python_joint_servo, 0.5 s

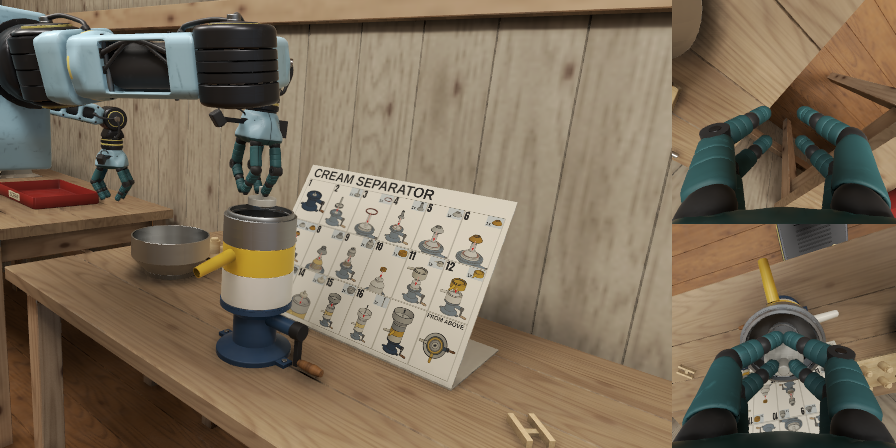R joints 102 78 -94 124 100 -97 -29, 374 -299 321, -6 2 -100, 26 97 0, 0, tips 19 -7 129, 19 6 128, -19 12 131, -19 -13 130. L joints 69 62 -79 72 -97 79 140, 514 445 165, 0 0 -100, -65 76 0, 26, tips 19 21 131, 19 -21 131, -19 -21 131, -19 21 131. Torso joints 744. Base. Camera -246 -964 473, 78 59 -22, 62 -78 9
right.servo_j([1.786, 1.364, -1.635, 2.156, 1.741, -1.693, -0.512])
right.gripper.move(0.000)
right.move_thumb(0.019, -0.007, 0.129)
right.move_index(0.019, 0.006, 0.128)
right.move_middle(-0.019, 0.012, 0.131)
right.move_ring(-0.019, -0.013, 0.130)
left.servo_j([1.203, 1.090, -1.379, 1.257, -1.689, 1.386, 2.435])
left.gripper.move(0.026)
left.move_thumb(0.019, 0.021, 0.131)
left.move_index(0.019, -0.021, 0.131)
left.move_middle(-0.019, -0.021, 0.131)
left.move_ring(-0.019, 0.021, 0.131)
torso.move(0.744)
base.move(0.000, 0.000, 0.000)

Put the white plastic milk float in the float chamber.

right.servo_j([1.720, 1.380, -1.668, 2.174, 1.668, -1.622, -0.517])
right.move_thumb(0.019, -0.003, 0.126)
right.move_index(0.019, -0.002, 0.124)
right.move_middle(-0.019, -0.002, 0.124)
right.move_ring(-0.019, 0.002, 0.123)
